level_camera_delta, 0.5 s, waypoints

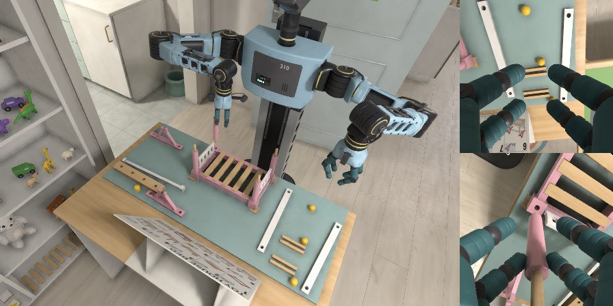R 3 742 853, -3 100 -1, 0 -1 -100, 34, tips 19 -25 131, 19 25 131, -19 16 130, -19 -16 130. L 356 643 511, 0 100 0, 78 0 -63, 19, tips 19 17 131, 19 -17 131, -19 -18 131, -19 18 131. Base. Camera 961, 4 74 67, 100 -5 0

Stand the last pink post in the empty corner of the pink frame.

R504527502500500498501t500500500i500501500m500482492r500518492 L499500500500500500501t500500500i500500500m500500500r500500500 B500500500
